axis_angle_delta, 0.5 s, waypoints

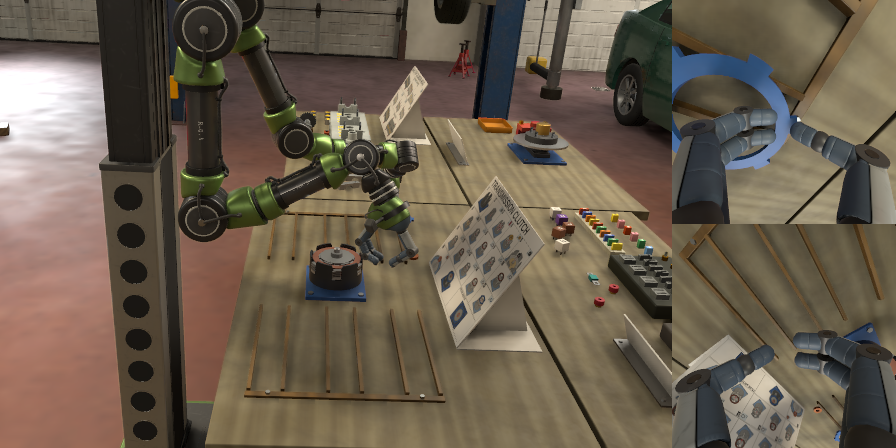R 448 -244 1007, 0 0 -100, -87 50 0, 19, tips 0 -18 130, 12 17 131, -12 18 131. L 512 441 848, -5 11 -99, -39 91 12, 13, tips 0 15 127, 12 -15 131, -12 -15 131. Base. Camera 295 -1529 1650, 3 92 -40, 100 -1 5

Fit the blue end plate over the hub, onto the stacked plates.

right position: 0.0 0.0 0.0; rotation: 0.99 -0.16 -0.01 0.1; gripper: 1.8; thumb: 0.0 0.0 0.0; index: 0.0 0.0 0.0; middle: 0.0 0.0 0.0
left position: 0.1 -0.1 1.9; rotation: -0.24 -0.62 -0.75 0.7; gripper: 0.0; thumb: 0.0 -1.5 -0.9; index: 0.0 1.3 -0.7; middle: 0.0 1.3 -0.7
base: 0.0 0.0 0.0
